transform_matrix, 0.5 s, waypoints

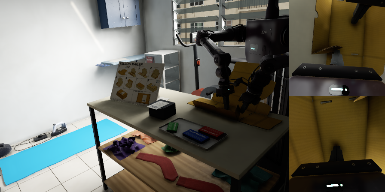R 405 65 816, -4 15 -99, 96 27 0, 0. L 426 216 849, 9 -40 -91, -96 -28 3, 0. Base. Camera 1218 1077 1337, -27 -91 -32, -94 32 -9
right matrix: -0.270 0.962 -0.043 0.405 0.950 0.273 0.154 0.065 0.160 0.001 -0.987 0.816; gripper: 0.000
left matrix: 0.267 -0.959 0.092 0.426 -0.874 -0.281 -0.397 0.216 0.407 0.026 -0.913 0.849; gripper: 0.000
base: 0.000 0.000 0.000

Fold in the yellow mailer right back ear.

right matrix: -0.269 0.962 -0.042 0.406 0.949 0.272 0.157 0.066 0.163 0.003 -0.987 0.805; gripper: 0.005
left matrix: 0.258 -0.962 0.090 0.344 -0.801 -0.265 -0.537 0.289 0.540 0.067 -0.839 0.849
